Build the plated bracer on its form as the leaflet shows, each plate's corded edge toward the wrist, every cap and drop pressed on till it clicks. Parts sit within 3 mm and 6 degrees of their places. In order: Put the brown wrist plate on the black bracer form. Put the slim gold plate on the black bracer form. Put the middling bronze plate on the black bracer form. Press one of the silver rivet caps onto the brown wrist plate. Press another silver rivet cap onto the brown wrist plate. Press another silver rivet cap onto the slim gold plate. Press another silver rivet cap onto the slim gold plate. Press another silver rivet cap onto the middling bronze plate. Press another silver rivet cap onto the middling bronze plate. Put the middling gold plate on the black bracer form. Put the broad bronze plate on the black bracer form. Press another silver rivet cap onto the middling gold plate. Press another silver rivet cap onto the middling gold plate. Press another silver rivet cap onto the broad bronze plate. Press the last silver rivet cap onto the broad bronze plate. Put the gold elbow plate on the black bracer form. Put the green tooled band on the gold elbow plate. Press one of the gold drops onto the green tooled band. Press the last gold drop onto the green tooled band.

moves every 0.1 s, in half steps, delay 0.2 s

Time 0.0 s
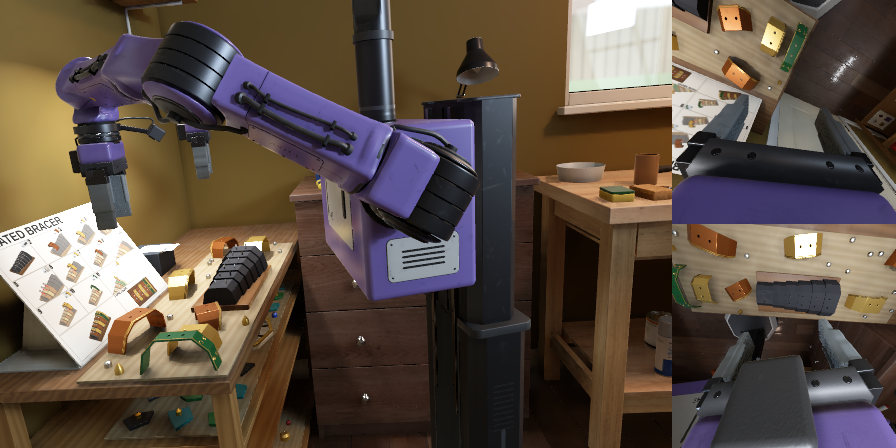C513 R420526529500600500480500598094e477511577 L404533444500600500520500402094e463483385

hold
B499500498
B497500492
B494500483
B491500473
L503498503 B488500465
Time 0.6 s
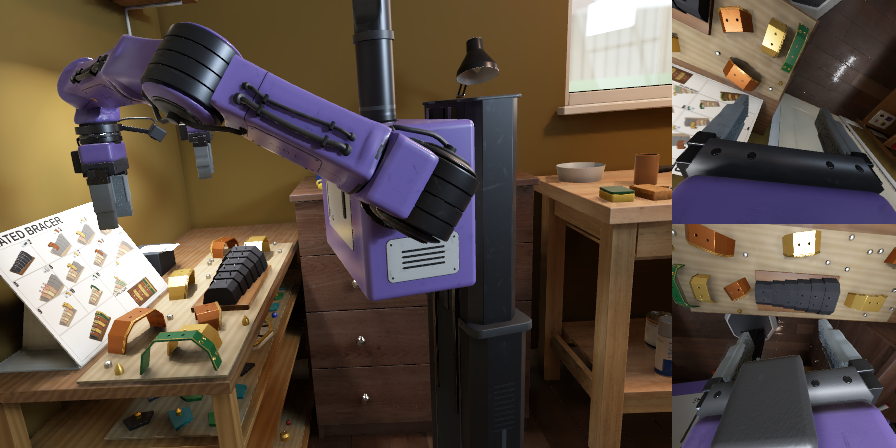C513 R422526531500600500482500598094e481511578 L404533447500600500518500402094e463483387

R503500503 B484501457
B482501450
R506498502 L504498501 B480501443
B477501438
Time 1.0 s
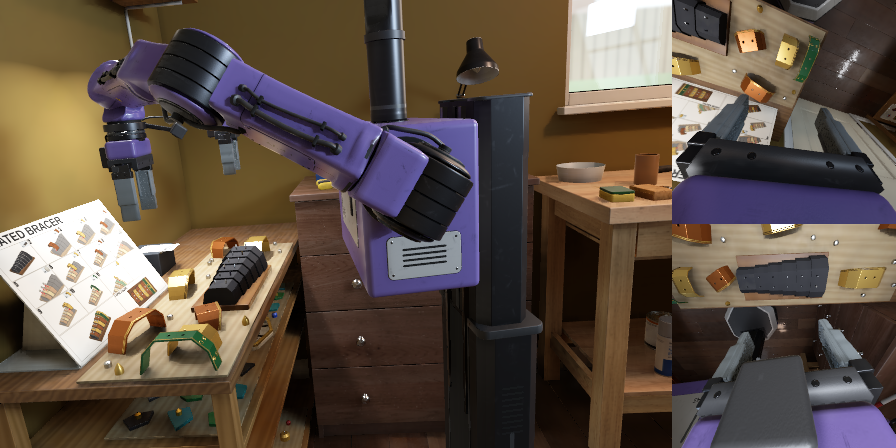C513 R439526545500600500494500600094e503511584 L411533464500600500506500400094e462483397

L502500501 B475502432
B473502426
B472502423
L502498501 B471502421
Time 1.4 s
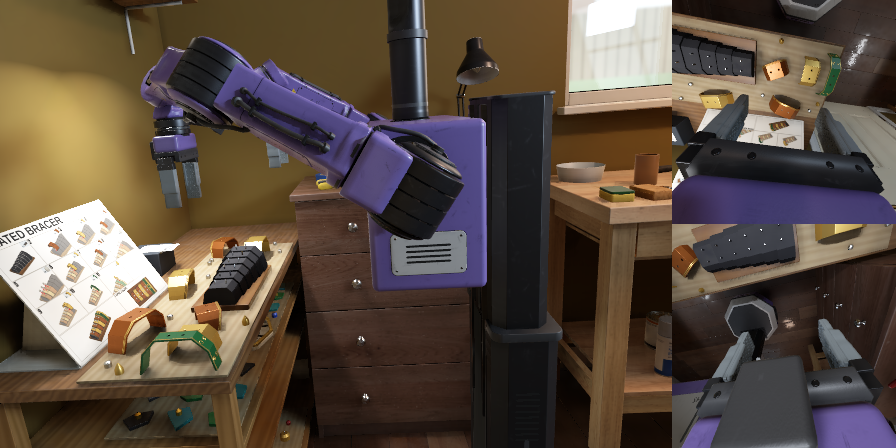C513 R471526563500600500514500599094e540511588 L426533488500600500486500401094e462483413

B470502418
R501500498 B470503416
B470503415
B470503417
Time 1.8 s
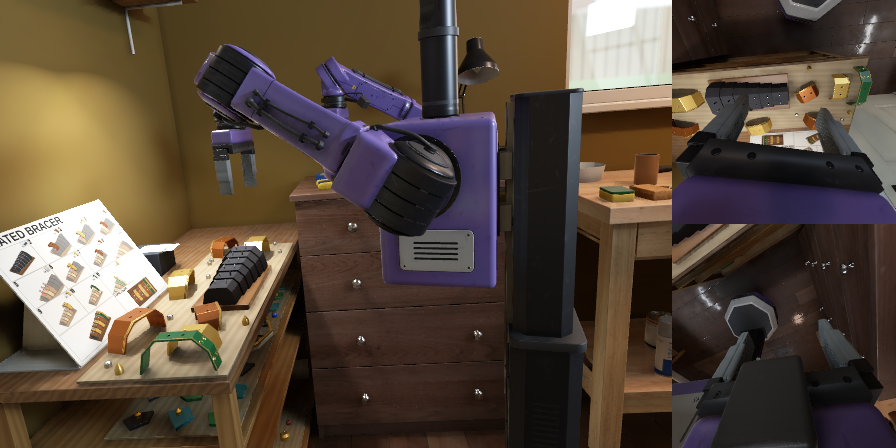C513 R512526575500600500538500593094e585511583 L451533513500600500463500407094e468483431

B470502420
R499498497 L499500497 B471502422
B472502423
B473502426
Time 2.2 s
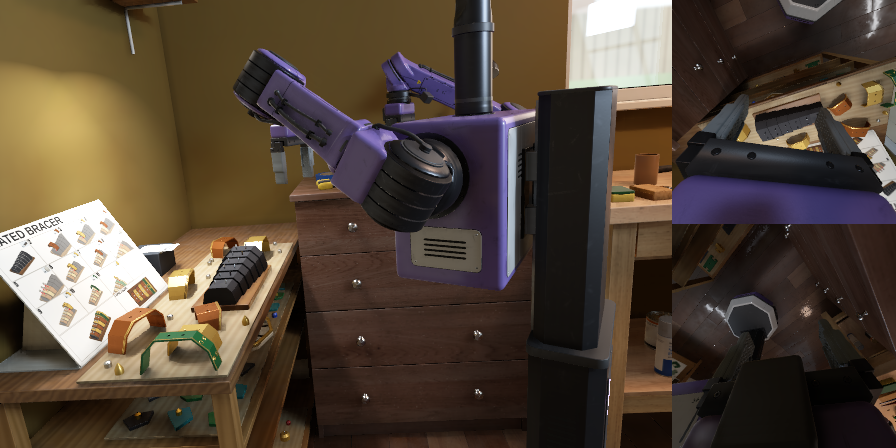C513 R555526577500600500559500581094e628511566 L481533532500600500441500419094e477483448

B475502432
L498500499 B478502438
B480502445
B482501452
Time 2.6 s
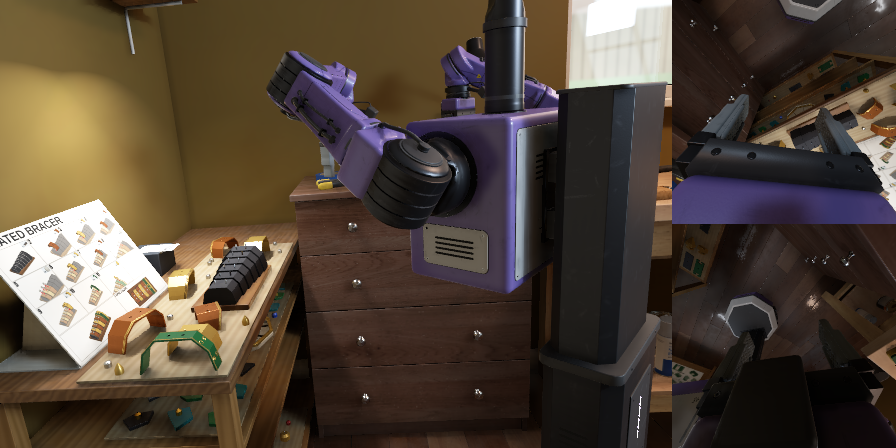C513 R591526570500600500574500567094e660511545 L510533541500600500426500433094e488483460

R496500501 L496500499 B485501460
B488501466
R496500501 B491501473
B494501482
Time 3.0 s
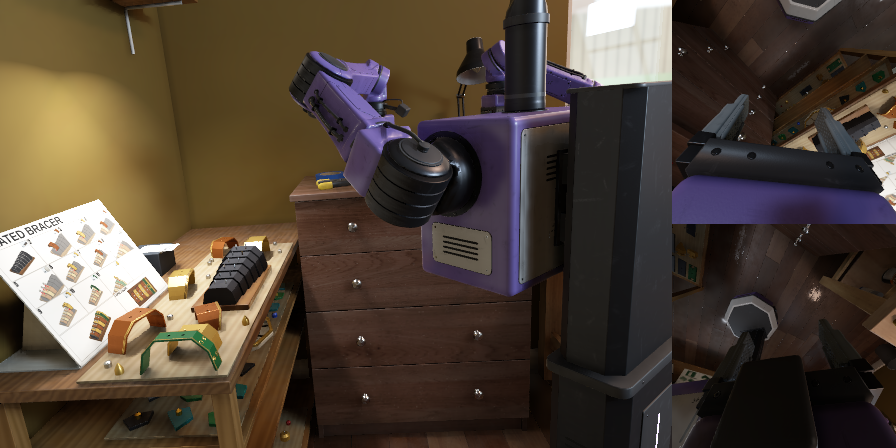C513 R612526562500600500582500557094e677511529 L527533544500600500418500443094e496483466

R496500501 L496502501 B497501491
L494502500 B504501496
B515501495
L495502503 B529500488
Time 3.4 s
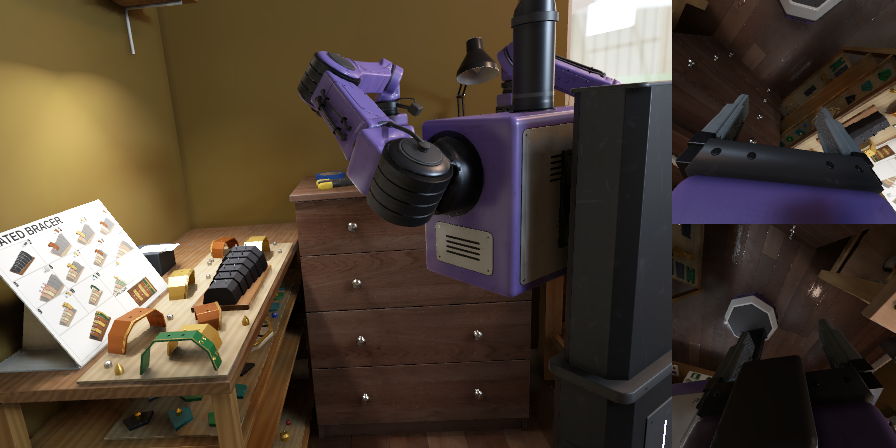C513 R616526560500600500584500555094e681511525 L531533544500600500416500445094e498483468

B541500481
B552499477
B559499476
B563498475
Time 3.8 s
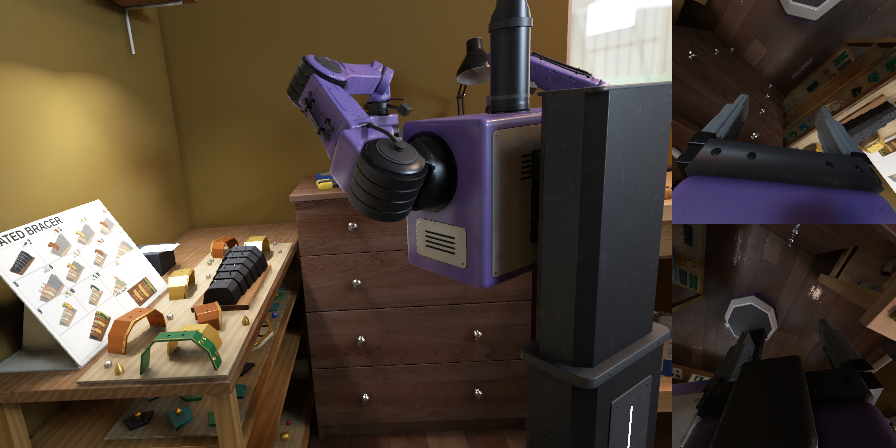C513 R612526573500600500586500552094e675511535 L526533559500600500415500448094e490483484

L500500500 B563498476
B560498477
B554498480
B545499484
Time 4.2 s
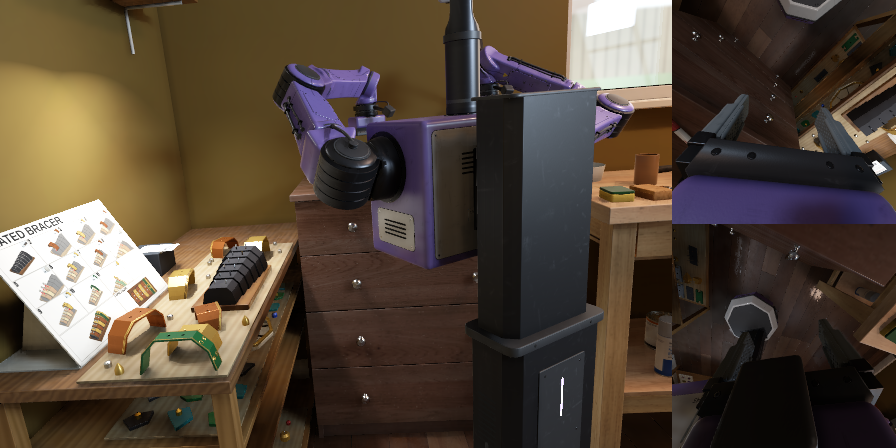C513 R607526593500600500589500546094e668511551 L521533586500600500411500454094e480483512

B533499489
R500496494 B519499493
L501496492
B501499502
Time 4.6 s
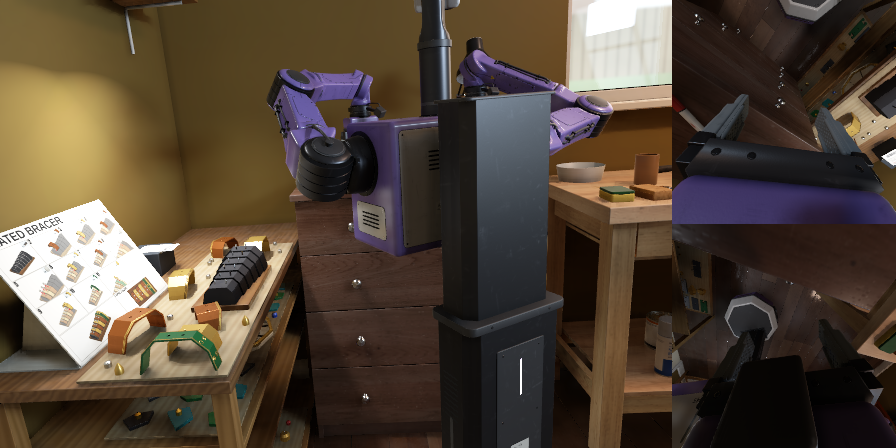C513 R605527605500600500591500542094e665511560 L519534601500600499409500457094e476483529

B501499502
B503499501
B504499500
B505499500
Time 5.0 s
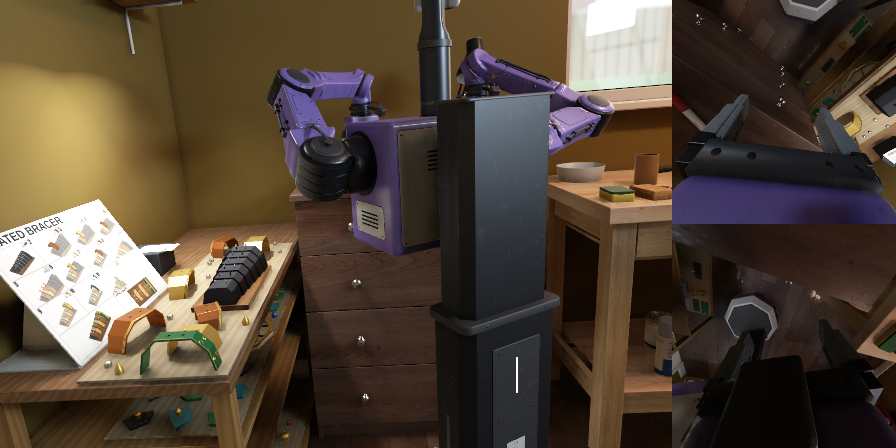C513 R606526605500600500591500542094e665511561 L519533601500600500409500457094e475483530

B506499499
B507499498
B507499498
B508499498
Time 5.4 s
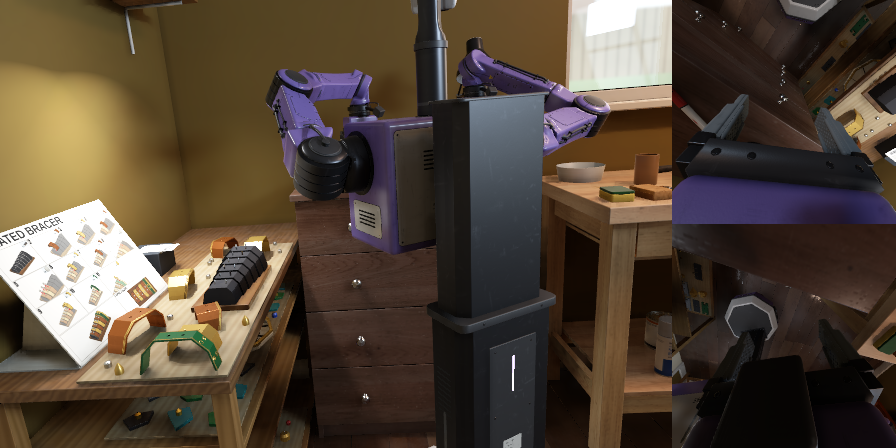C513 R605526607500600500591500542094e664511563 L519533603500600500409500458094e474483532

B509499497
R500500500 B510499497
B510499498
B510499498
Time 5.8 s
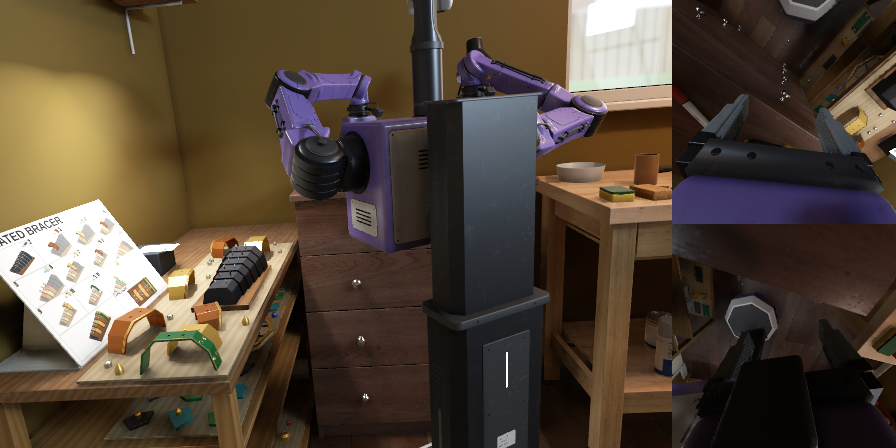C513 R605526610500600500591500541094e663511565 L518533607500600500409500459094e473483536

B511499497
B511499497
B511499498
B511499498
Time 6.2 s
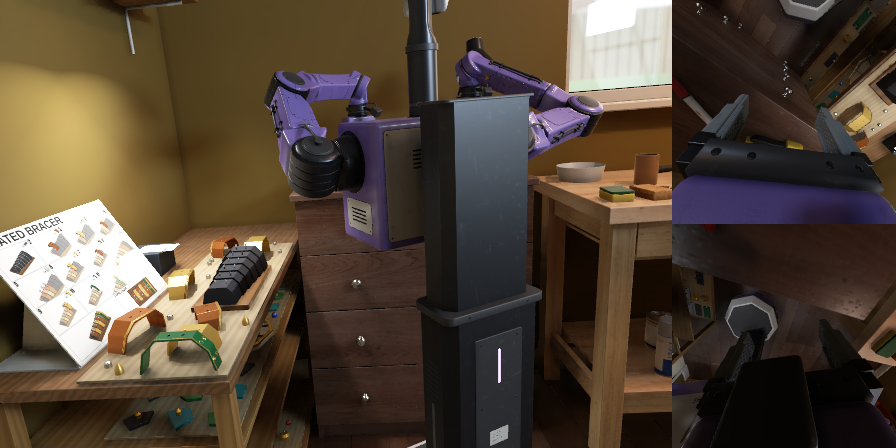C513 R604526614500600500592500540094e662511568 L518533612500600500408500460094e472483541

B511499497
B510499497
B510499497
B510499497
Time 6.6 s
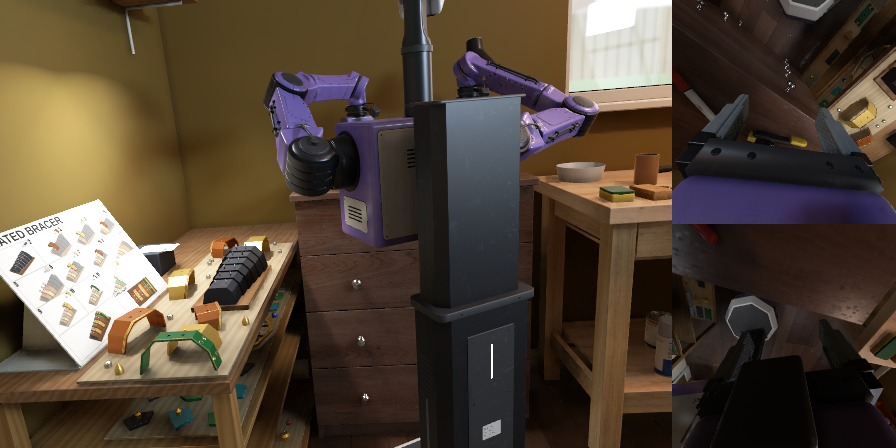C513 R603526617500600500592500539094e661511571 L517533616500600500408500461094e471483546

B509499498
B508499498
B508499498
B508499497
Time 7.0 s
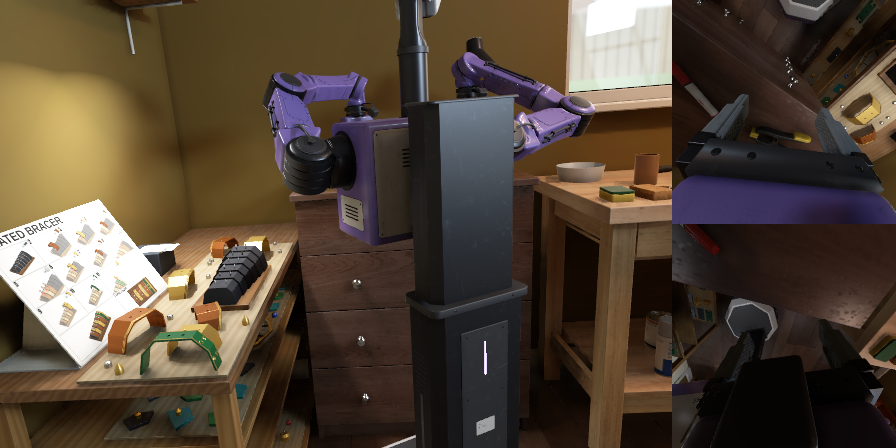C513 R603526621500600500592500539094e660511574 L516533620500600500408500461094e470483550

B506499498
B505499498
B504499498
B504499498
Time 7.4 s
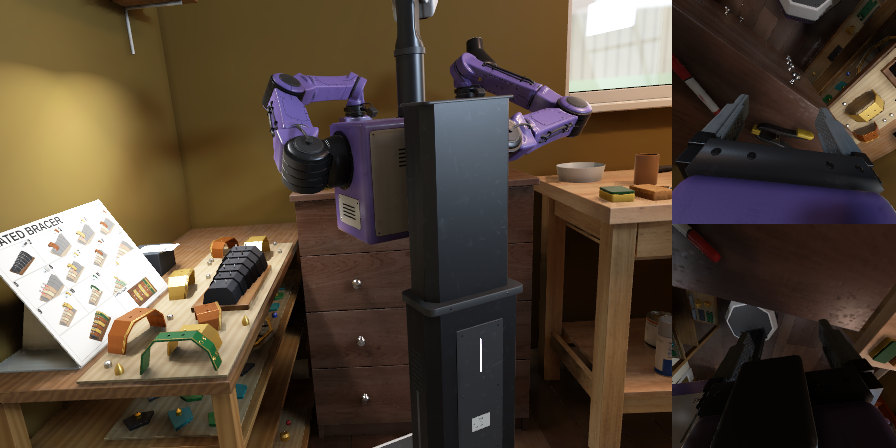C513 R602526623500600500592500538094e660511576 L516533623500600500408500462094e469483554

hold
hold
hold
hold
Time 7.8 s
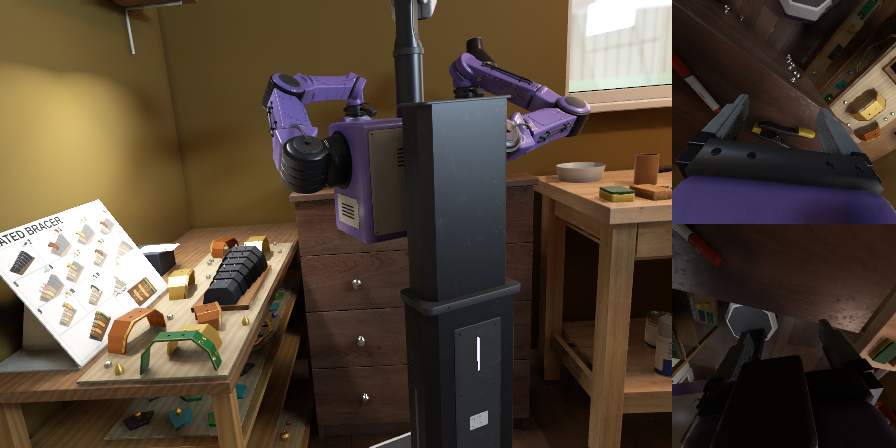C513 R602526624500600500593500538094e659511577 L516533624500600500408500462094e469483555

B501499498
hold
B502499499
hold
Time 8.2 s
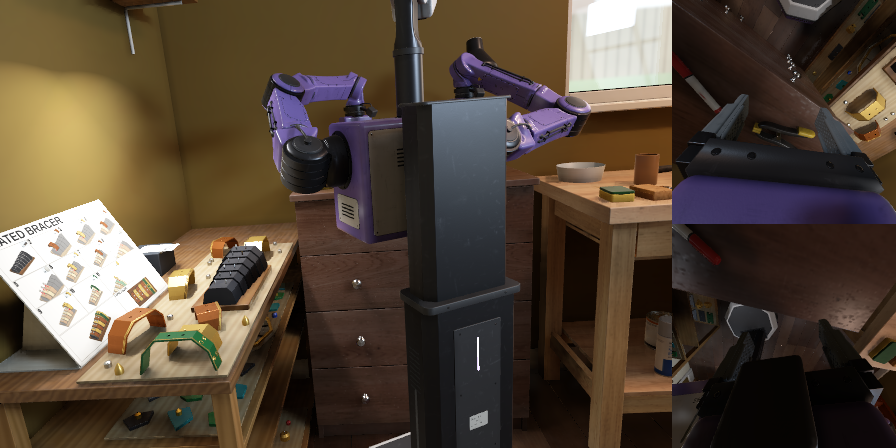C513 R603526624500600500593500538094e659511576 L516533624500600500407500462094e469483555

B502499500
B503499500
B503499499
B503499500
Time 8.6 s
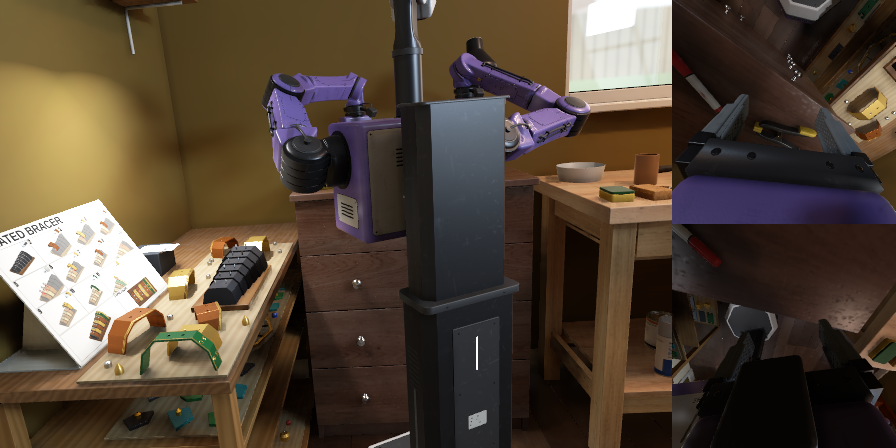C513 R603526624500600500593500537094e659511577 L516533625500600500407500463094e468483556

B503499500
B504499500
B504499499
B504499499
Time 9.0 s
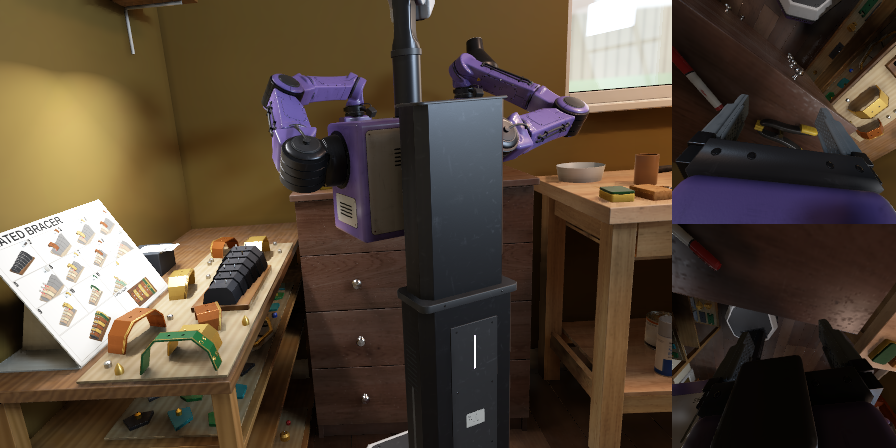C513 R602526626500600500593500537094e659511578 L516533627500600500407500463094e468483558

B504499499
B505499499
B505499499
B505499499
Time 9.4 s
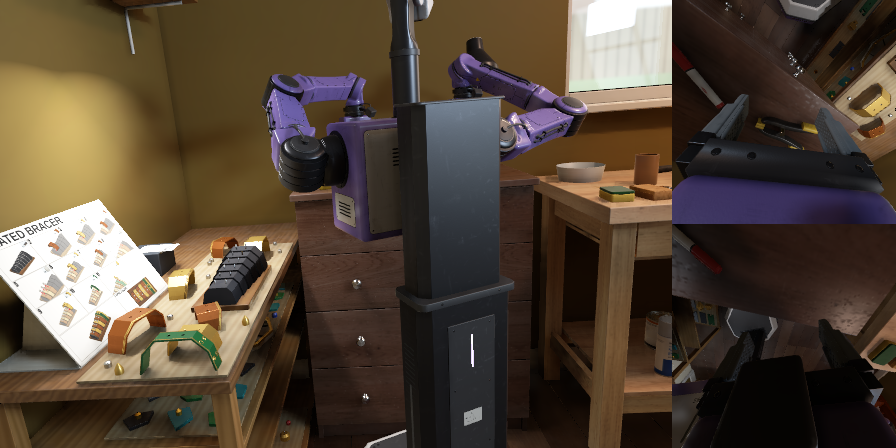C513 R602526627500600500593500537094e659511579 L516533629500600500407500463094e468483560

B505499499
B505499499
B505499499
L501502504 B505499499
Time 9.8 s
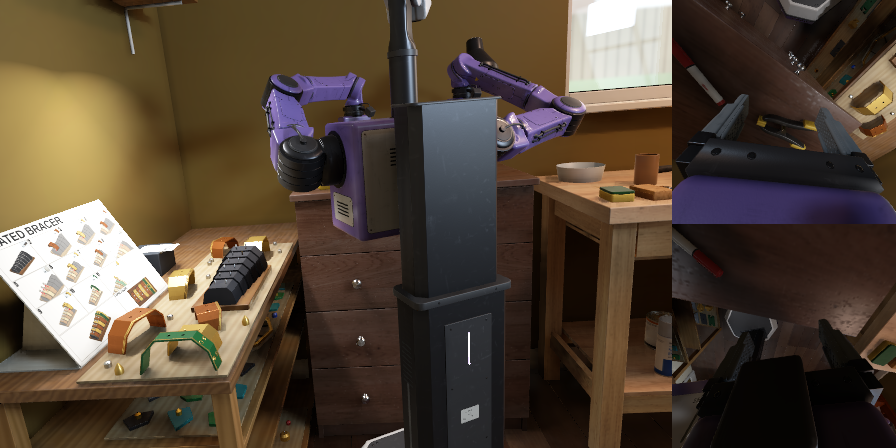C513 R602526628500600500593500536094e658511581 L515533630500600500407500464094e467483562

B506499498
B506499498
B505499499
B505499500
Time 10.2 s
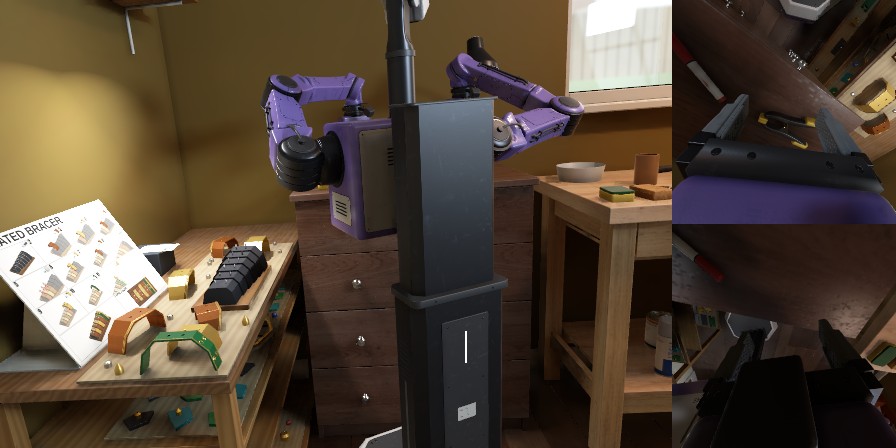C513 R602526630500600500593500536094e658511582 L515533633500600500407500464094e467483565

B505499498
B505499498
B505499498
B505499498
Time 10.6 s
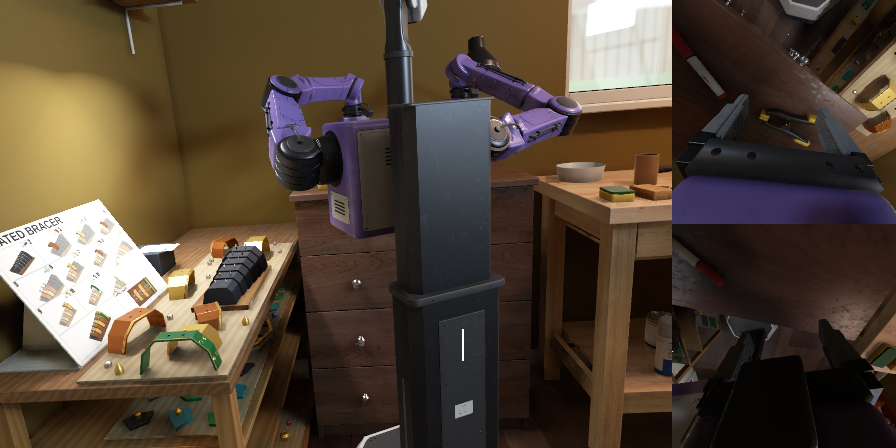C513 R601526632500600500594500535094e657511584 L515533635500600500406500465094e466483568

B505499499
B505499499
B504499499
B504499499
